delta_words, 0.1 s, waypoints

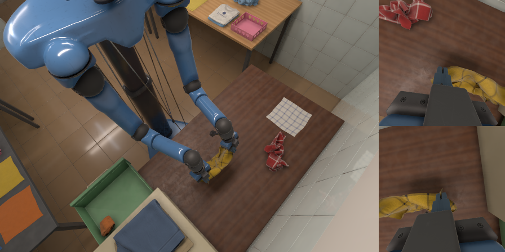R -1 1033 175, 25 94 -24, -71 1 -70, 2. L 154 1033 331, 28 94 -21, -58 -1 -81, 2. Base. Camera 1232, -8 90 42, 100 8 0

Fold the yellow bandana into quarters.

R right 7 up 28 near 10 tipnear 3 tipright 3 open 1 L right 10 up 28 near 8 tipnear 2 cw 1 tipright 3 open 3 B500500500
